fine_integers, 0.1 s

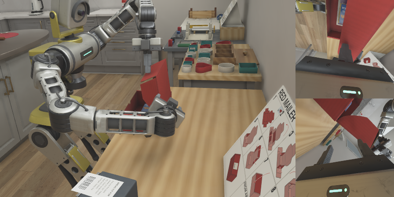R 497 -182 150, -14 98 -14, -84 -4 53, 78. L 396 -67 234, 3 -26 -96, 100 5 2, 0. Base. Camera 678 -1076 570, -25 88 -40, 97 25 -5
49700,-18170,14951,-10973,17122,16008,7755,39603,-6661,23438,20219,21158,-2532,0,0,0,0

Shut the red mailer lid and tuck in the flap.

49851,-17207,13439,-8517,19219,18485,7754,39654,-6627,23193,20265,21145,-2604,0,3,8,3
